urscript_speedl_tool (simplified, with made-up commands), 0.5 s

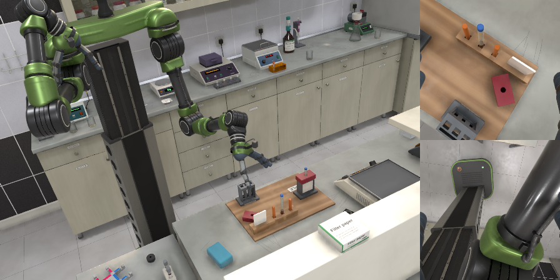R -511 368 1163, 4 100 -5, -79 0 -62, 126, tips 0 -75 146, 12 74 147, -12 74 147. L 80 853 1118, 47 81 -35, -60 0 -80, 126, tips 0 75 145, 12 -74 147, -12 -74 147. Base. Camera 1995, -7 51 86, 99 13 0

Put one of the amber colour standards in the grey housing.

right: speedl(in_tool([0.000, 0.000, 0.000, 0.00, 0.00, 0.00]), a=5)
right: rq_move(0)
right: set_thumb([0.000, 0.000, 0.000])
right: set_index([0.000, 0.000, 0.000])
right: set_middle([0.000, 0.000, 0.000])
left: speedl(in_tool([0.002, 0.008, 0.077, 0.21, -0.38, -0.43]), a=5)
left: rq_move(70)
left: set_thumb([0.000, -0.043, 0.001])
left: set_index([0.000, 0.044, 0.001])
left: set_middle([0.000, 0.044, 0.001])
set_base([0.000, 0.000, 0.000])
